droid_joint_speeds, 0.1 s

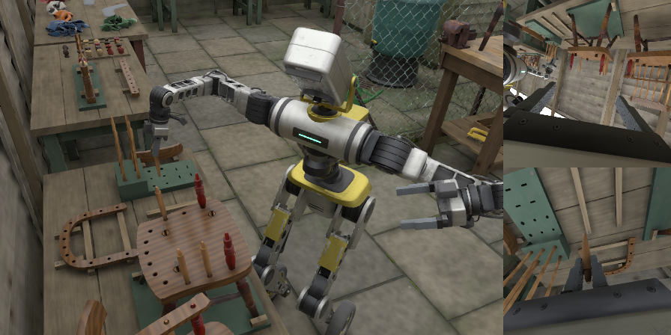R joints 105 115 -95 121 81 -91 36, 267 -516 288, 18 -12 -98, 52 85 -1, 15. L joints 130 122 -94 122 148 -84 -48, 254 328 473, 38 -86 -34, 91 41 0, 110. Torso joints 313. Base. Camera 1049 451 1089, -67 -47 -58, -59 81 3

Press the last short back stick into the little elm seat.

[0.04, -0.73, 0.30, 0.23, 0.30, -0.37, 0.93, 1.00, 0.00, 0.01, 0.00, 0.00, 0.00, -0.01, 0.00, 0.00, 0.000, 0.000, 0.000, 0.00]
